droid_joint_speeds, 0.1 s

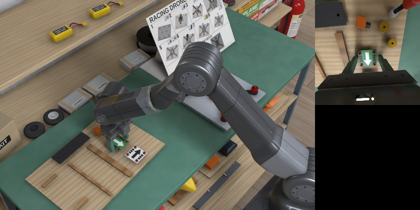R joints -24 56 69 0 55 18, 631 187 888, 0 0 -100, 11 -99 0, 65. Torso joints 497. Base. Camera -73 733 2004, 47 -50 -73, -72 -70 1

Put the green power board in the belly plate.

[0.00, 0.01, -0.03, -0.01, 0.03, 0.00, 0.77, 0.000, 0.000, 0.000, 0.00]
